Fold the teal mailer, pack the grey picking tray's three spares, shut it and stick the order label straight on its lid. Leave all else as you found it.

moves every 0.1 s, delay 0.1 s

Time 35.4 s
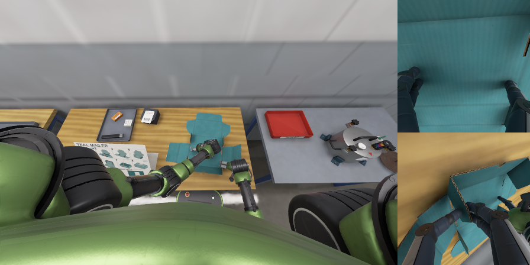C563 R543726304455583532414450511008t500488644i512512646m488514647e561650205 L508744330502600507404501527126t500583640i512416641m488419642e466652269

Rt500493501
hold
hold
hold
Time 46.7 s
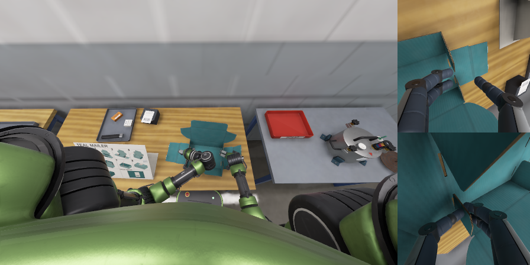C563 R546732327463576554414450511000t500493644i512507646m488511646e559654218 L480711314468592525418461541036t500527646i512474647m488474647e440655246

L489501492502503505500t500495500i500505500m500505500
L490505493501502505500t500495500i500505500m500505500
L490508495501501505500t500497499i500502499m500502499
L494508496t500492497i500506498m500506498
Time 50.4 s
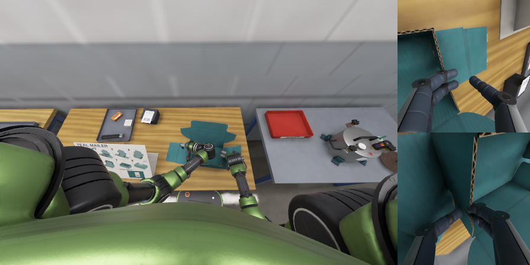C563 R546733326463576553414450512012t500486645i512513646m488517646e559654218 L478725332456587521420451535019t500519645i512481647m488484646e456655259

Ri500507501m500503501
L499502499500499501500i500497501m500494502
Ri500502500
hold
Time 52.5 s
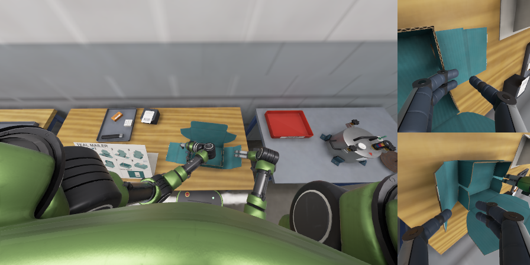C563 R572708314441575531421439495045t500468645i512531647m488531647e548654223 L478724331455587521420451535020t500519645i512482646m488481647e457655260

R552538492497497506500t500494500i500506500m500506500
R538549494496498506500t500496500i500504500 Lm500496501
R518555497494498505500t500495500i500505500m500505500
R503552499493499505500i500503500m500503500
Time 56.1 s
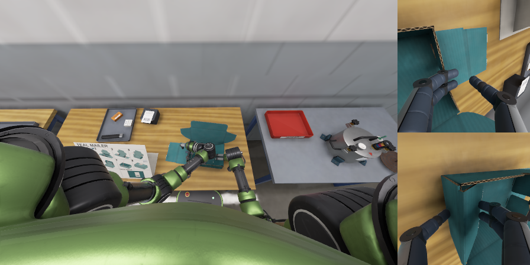C563 R540733317460589521409458505048t500468645i512533646m488534646e560655223 L478725332455587521420451535020t500519645i512482647m488482647e457655260

R501505498499502492500t500504500i500494500m500496500 Li500495500
R501505498499502493500t500504500i500494500m500496500
R502505499499501493500t500504500
R502504499499501494500t500505499i500494499m500496499
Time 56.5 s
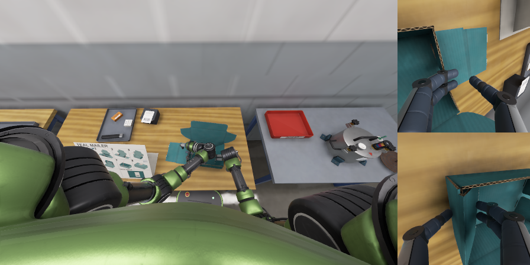C563 R541735316469593521406467507040t500472645i512528646m488529646e560655225 L478725332455587521420451535020t500519645i512482646m488482646e457655260

R502504499499501495500t500506499i500494499m500495499
R503503499499501496500t500506499i500493499m500495499
R503503499t500506499i500492499m500495499 Li500496502
R503503499500500498500t500506499i500491499m500495500
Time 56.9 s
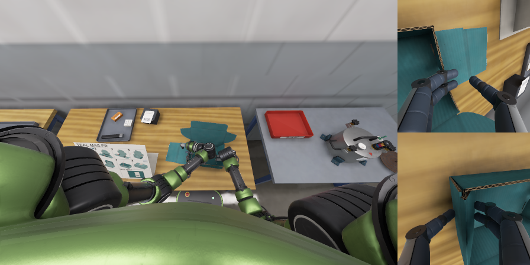C563 R542736316474594520404472508030t500478644i512525646m488525645e560655226 L478724332455587521420451535020t500519645i512482646m488482646e457655260

R504503499t500506499i500490498m500494499
R504502499500499501500t500506499i500489498m500493499
R504502498t500506498i500487497m500492498
Rt500506499i500486497m500491498
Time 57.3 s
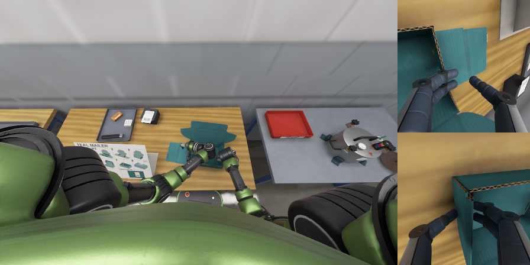C563 R543737316474594520404472508023t500483643i512523646m488522646e560655225 L478725332455587521420451535020t500519645i512482647m488482647e457655260

R503501499500500501500t500507499i500485496m500490498
R502501499t500507498i500485495m500490497
Rt500508498i500484495m500489497
Rt500509497i500483494m500488496
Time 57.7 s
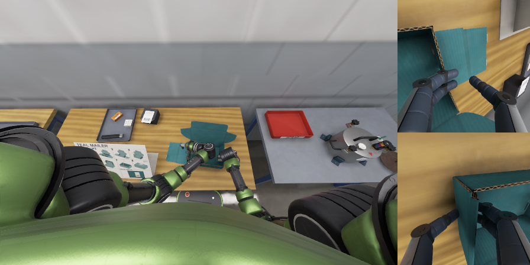C563 R544737316473594520405471508019t500485643i512521646m488520646e560655225 L478725332455587521420451535020t500519645i512482647m488482647e457655260

Rt500509497i500483494m500487496
R501500499t500510497i500483494
Rt500510496i500482493m500487495
Rt500511496m500487495 Lm500497501
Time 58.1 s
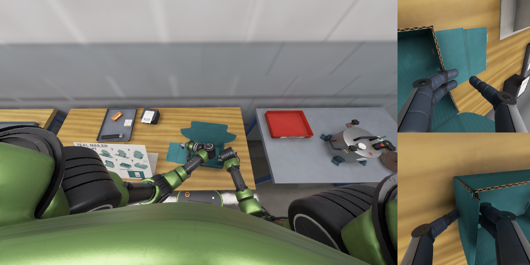C563 R544737316473594520405471508016t500486643i512519646m488518646e560655225 L478725331455587521420451535020t500519645i512482647m488482647e457655259

Lm500497502
Rt500512496i500481493m500486495
hold
L506503497500501497500
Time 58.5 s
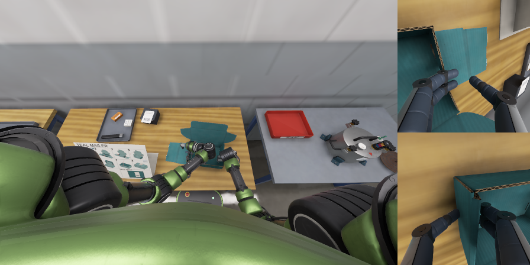C563 R544737316473594520404471508014t500486643i512518646m488518646e560655225 L478725331455587521420451535020t500519645i512482647m488482647e457655259

Rt500513495i500481492m500485494 L519503493498503489500m500496501
L529501490496503482500
L532497490495501478500m500499500
L530491494496498476500m500502499
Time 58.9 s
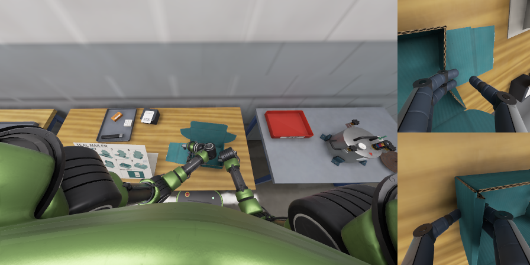C563 R544737315473594520404471508007t500489642i512514645m488514645e560655225 L484725329468593519415463538022t500519645i512480647m488479648e455655257

Rt500504500i500489496m500492497 L526486499496495476500i500499500
L523483503497493476500i500502500
L522483505496492476500i500503499
Rt500506499i500488495m500491496 L522484505496492476500i500503499
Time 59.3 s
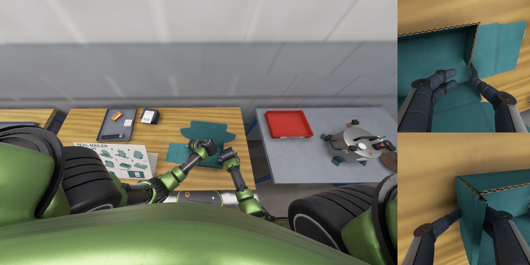C563 R544737315473594520404471508008t500488643i512513646m488514645e560655225 L494721329493599514407489534022t500519645i512479648m488481647e453656256

L523486504496492476500
L524488503496493476500
L525490503495493476500
L526492503495493476500
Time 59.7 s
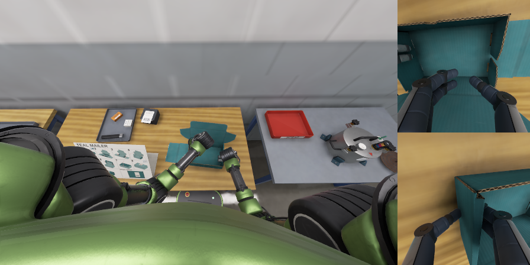C563 R544737315473594520404471508008t500488644i512513646m488513645e560655225 L502717330519598509405517525021t500519645i512481647m488481647e452656256

L526493503495493476500
L527494502495493476500
L526494502495494476500
L527495502495494476500
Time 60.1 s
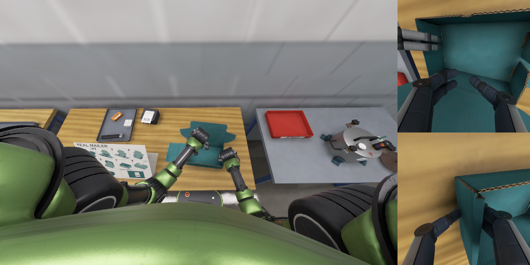C563 R544737315473594520404471508008t500488644i512513646m488513645e560655225 L512714331545589506411544516021t500519645i512481647m488481647e451656256

L527496502495494476500
L529497501495494476500
L531498501495494476500
L535498501495494476500
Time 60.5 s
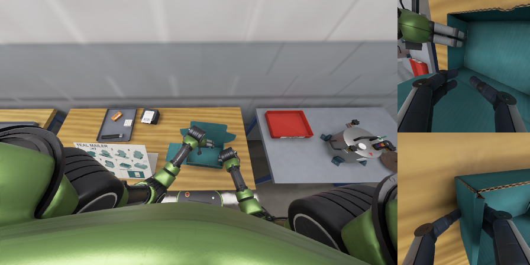C563 R544737315473594520404471508008t500488644i512513646m488513645e560655225 L522713332567574505426567507021t500519645i512481647m488481647e451656256

L540499502495493476500
L547502501495494479500
L555505500497496485500
L554509500498498491500
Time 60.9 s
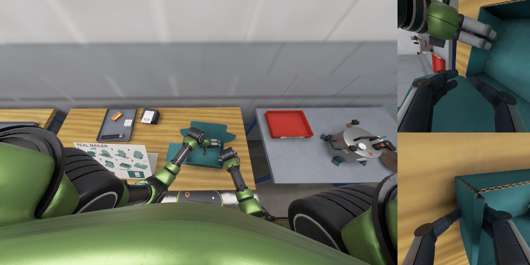C563 R544737315473594520404471508008t500488644i512513646m488513645e560655225 L537713333583555506445584498021t500519645i512481647m488481647e454655259

L544513499
L529514499
L514512499
Ri500487494m500490495 L504509499
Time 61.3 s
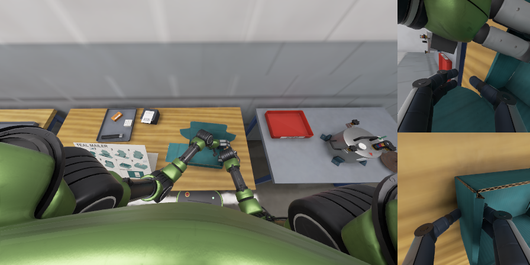C563 R544737315473594520404471508008t500488644i512513646m488514645e560655224 L550717333586550507450586496021t500519645i512481647m488481647e459654264

L500506499
L498506499
L498506499t500503501
Rt500509497i500487494m500489496 L498506499t500505502
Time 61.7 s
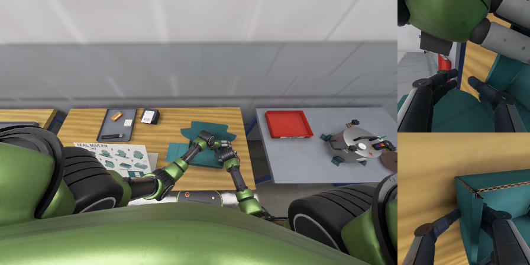C563 R544737315473594520404471508007t500488644i512512646m488513644e560655225 L551719333586550507450587496016t500515644i512481647m488481647e459654265

Rt500511496i500485493m500488495 L499506499t500507502
Rt500509497i500486494m500489496 L499506499t500509503
Rt500508497i500488494m500491496 L499507499t500511503
Rt500510497i500487494m500490496 Lt500513504
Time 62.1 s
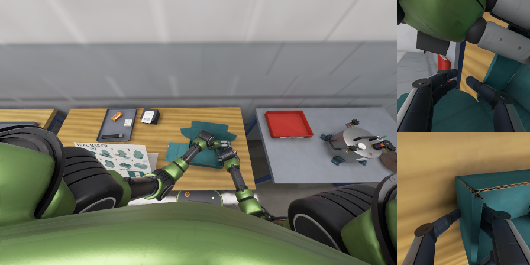C563 R544737316473594520404471508006t500488644i512511645m488511644e560655225 L551719333586550507450586496013t500512643i512481647m488481647e460654266

Rt500512495i500486493m500489495 L498507499t500515504
Rt500513494i500485492m500488494 L498508499t500517504
Rt500514494i500484492m500487494 Lt500519504
Rt500513495 L499508499t500520505
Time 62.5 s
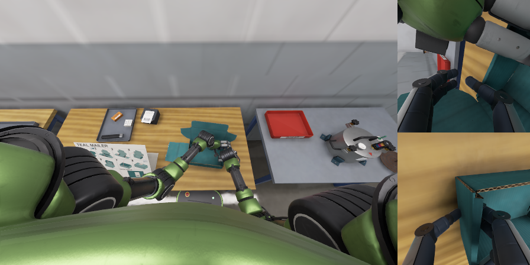C563 R544737316473594520404471508004t500489643i512510645m488511644e560655225 L551720334586551507450586496013t500511643i512481647m488481647e460654266

L499508499t500522505
Lt500524505
Lt500525505
Lt500526505
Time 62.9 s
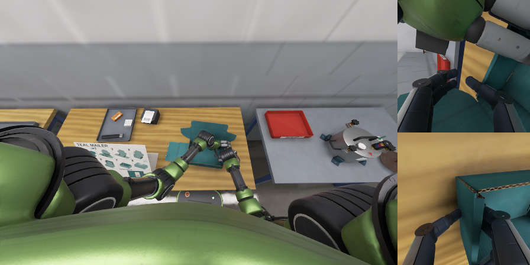C563 R544737316473594520404471508004t500489644i512510645m488511644e560655226 L551719334586551507449586496014t500512643i512481647m488481647e460654266

Lt500527505
Rt500510497i500486493m500489495 Lt500528505
Rt500507498i500488494m500491496 L499511499t500529505
Rt500505498i500492496m500494497 L499513499t500529505
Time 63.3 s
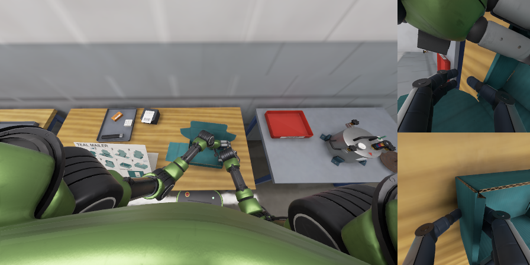C563 R544737316474594521404471508004t500489644i512510645m488511644e560655226 L551719334586551507449586496016t500515644i512481647m488481647e460654266

Rt500502499i500497499m500498499 L499515499t500530504
Rt500500499i500501500m500501500 L499516499t500531504
Rt500499500i500502500m500502500 L499517499
Rt500498500i500503500m500503500 L500518499t500532504
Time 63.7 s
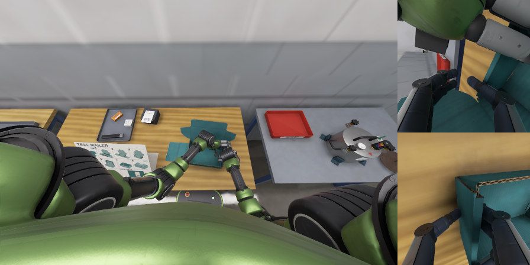C562 R544737316473594521404471508008t500487644i512512646m488512645e561655226 L551719335586551507449586496017t500515644i512481647m488481647e460654267

Rt500498500i500503500m500503500 Lt500533504
Rt500498500 Lt500535504
Rm500500499
Rt500498500i500502500m500501500 Lt500536504
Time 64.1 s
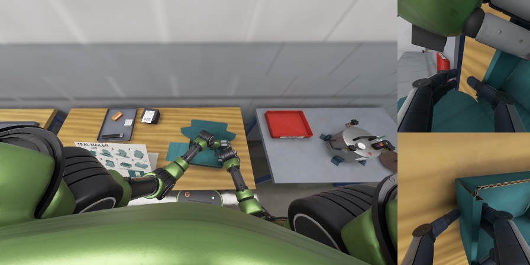C562 R544737316473594520405471508013t500485644i512515646m488515645e561655227 L551720335585552508449586496016t500514644i512481647m488481647e461654268

Rt500497501i500503501m500502502
Rt500496501i500503501m500504502 Lt500536504
Ri500503501
Lt500537505
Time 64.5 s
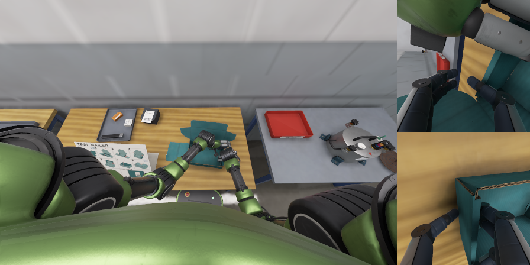C562 R544737316473594520405471508018t500482645i512517646m488517646e561655226 L551720335585552507448586496017t500515644i512481647m488481647e461654268

hold
Lt500537504
hold
Lt500535503
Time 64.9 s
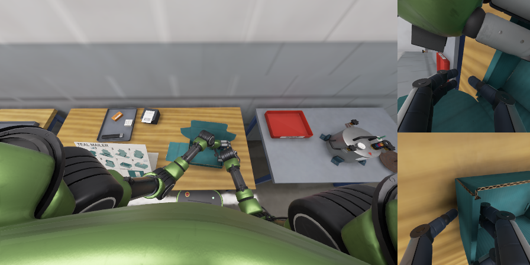C562 R544737316473594520405471508021t500481645i512519647m488518646e561655226 L551720335585552508448586496018t500517645i512481647m488481647e461654268

R502502504
R502503504
hold
hold
hold
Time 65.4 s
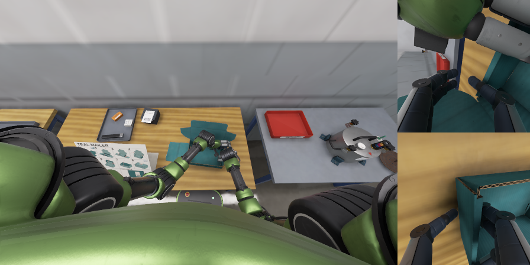C562 R545737317473594520405471508021t500480645i512519647m488518646e561655227 L551720335585552508448586496018t500517645i512481647m488481647e461654268

Rt500496500i500504500m500504500 L500509498
Rt500495500m500505500 L500501498
L500494498
Ri500502500 L497488498t500529502
L480481498t500522500
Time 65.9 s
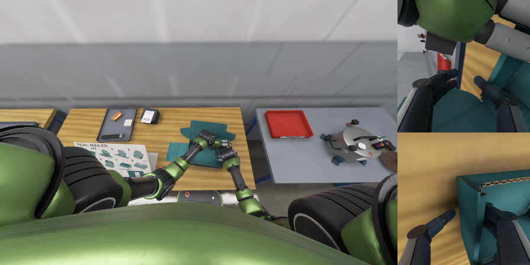C563 R544738316473594520405471508030t500476645i512522647m488523646e560655225 L551716334586551507449586496035t500533649i512481647m488481647e459654265

R499496500 L460476497t500514500
R498477499 L444476497t500503499
R495456500500500500500i500499500 L435481497t500488499
R487443503499500504500t500503499i500497499m500498499 L433487497t500477498
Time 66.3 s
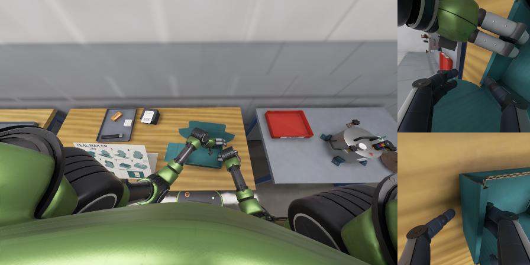C563 R544731316473594520405471508031t500476645i512523647m488523646e560655223 L536709333586551507450586496044t500543648i512481647m488481647e452656257

R479443507497499509500t500503500i500497500m500497500 L432491498t500478498
R468457512494499514500t500502500m500499500 L433493499t500485498
R460472516493498519500t500503499i500497499m500497500 L433495500
R452489519492498521500t500500501i500499500m500500501 L433496499500501503500
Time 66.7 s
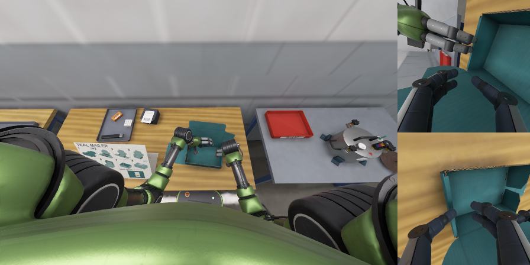C563 R535716320461591515409459509025t500478645i512520647m488521646e559655228 L514706333586550507450587496023t500521646i512481647m488481647e447656249

R450503519492498521500t500502500i500498500m500498500 L433498499500502505500t500499499
R453522515494498516500t500501501m500498501 L434499499501504510500
R460539510497499510500t500502500m500498500 L437502499501505513500t500501500i500499500m500499500
R472552505t500505499i500496499m500495499 L445505500500507518500t500501500
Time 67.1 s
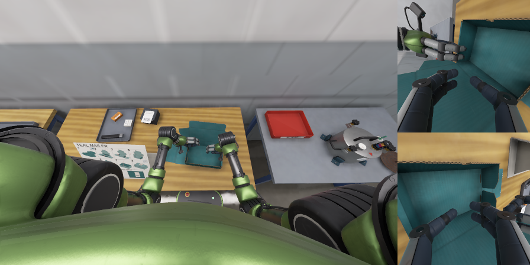C563 R519721325443582508419443510022t500480645i512519646m488520647e557656239 L492706333582557504443582499022t500520645i512481647m488481647e448656245

R484557502500500502500t500501500i500499500m500499500 L454508500500508520500t500502500i500498500
R493553500 L464510501500509522500t500501500
R498544499i500501501 L470511500501509523500t500501500m500499500
R500529498 L474512500501509523500t500501500i500499500
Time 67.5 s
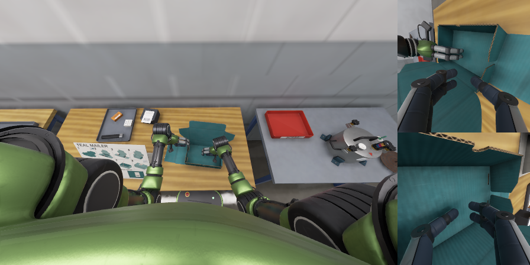C563 R514738326442581507420441511019t500481645i512517646m488518647e555655245 L478710333566575497425566505024t500521646i512480647m488480647e448656248

Ri500501500 L476511500501508522500
Rt500495502 L484508500500505515500
Rt500492503 L491504500500503508500
Rt500490504 L496502500500501503500
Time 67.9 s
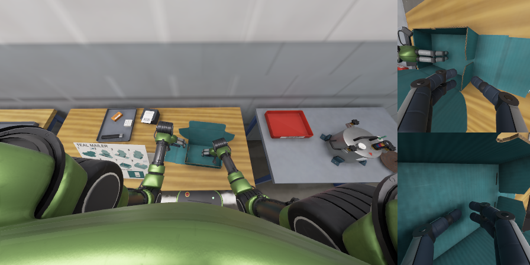C563 R514741326442581508420441510013t500488643i512518647m488518647e555655246 L471713334550586493415551511026t500522646i512479647m488480647e448656250

Rt500489504
Rt500487505 L500500500
Rt500486505
R504504498t500484505 L501504500
R514504498t500483505 L503511499
